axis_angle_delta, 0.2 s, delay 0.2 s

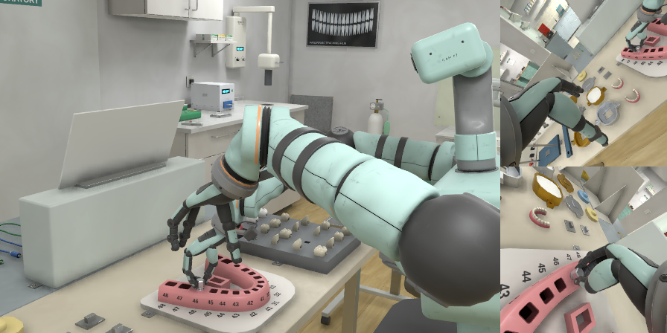R 552 108 60, -2 2 -100, 77 64 0, 2, tips 10 31 103, 21 51 105, 5 42 100. L 349 369 267, 0 0 -100, -100 0 0, 81, tips 13 10 103, 18 -89 104, 3 -90 105. Base. Camera -63 947 556, 50 -84 -23, -86 -52 2

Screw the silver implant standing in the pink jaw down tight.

right position: -0.3 0.5 0.1; rotation: -0.01 0.02 -1.00 51.3; gripper: 0.0; thumb: 0.2 0.2 -0.1; index: -0.1 -0.1 -0.1; middle: -0.1 0.5 0.2
left position: -0.1 0.1 0.0; rotation: -0.87 -0.48 -0.07 0.2
base: 0.0 0.0 0.0
